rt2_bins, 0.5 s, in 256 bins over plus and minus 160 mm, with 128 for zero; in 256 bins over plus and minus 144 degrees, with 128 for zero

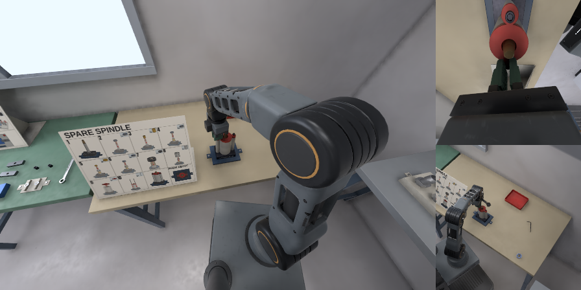R 404 211 155, -1 0 -100, -88 -48 1, 9. Base. Head 5 54. Camera 12 174 633, 58 5 -81, 9 -100 0

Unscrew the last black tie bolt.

0 128 128 128 128 128 180 204 128 128 128 128 128
